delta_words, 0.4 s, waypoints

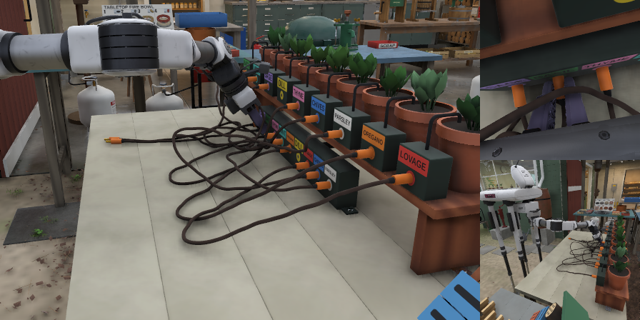R 55 345 1137, 51 85 15, 26 1 -97, 12. Base. Camera 388, 0 36 93, 100 0 0

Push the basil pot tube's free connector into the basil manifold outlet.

R left 1 up 1 tipleft 1 open 15 B499500500
